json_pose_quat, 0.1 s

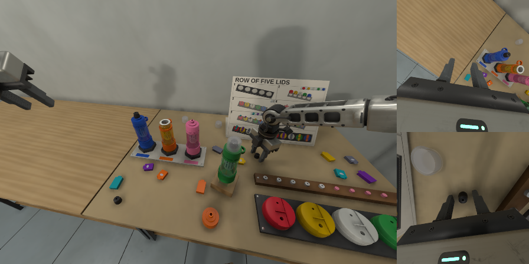R 480 -303 814, 0 0 -100, -97 -26 0, 44. L 459 365 1112, 49 9 -87, 18 -98 0, 39. Base. Head -5 40. Camera 125 -8 1268, 76 -7 -64, -9 -100 0
{"right": {"position": [0.480, -0.303, 0.814], "rotation": [0.001, 0.793, -0.609, 0.000], "gripper": 0.044}, "left": {"position": [0.459, 0.365, 1.112], "rotation": [0.022, -0.962, -0.087, -0.259], "gripper": 0.039}, "base": [0.000, 0.000, 0.000], "head": [-0.094, 0.698]}

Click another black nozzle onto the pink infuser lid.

{"right": {"position": [0.480, -0.304, 0.815], "gripper": 0.005}}
